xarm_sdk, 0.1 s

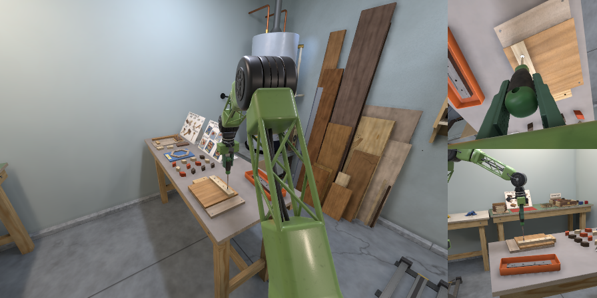R 884 -6 207, 0 0 -100, -24 97 0, 33. Base. Camera 31 177 670, 91 -17 -38, -19 -98 0
arm.set_servo_cartesian([884.0, -5.7, 207.2, -180.0, 0.2, -165.8])
arm.set_gripper_position(266)
base.move(0.0, 0.0, 0.0)

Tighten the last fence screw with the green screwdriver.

arm.set_servo_cartesian([884.0, -5.7, 209.2, -180.0, 0.2, -149.8])
arm.set_gripper_position(187)
base.move(0.1, -0.2, 0.0)
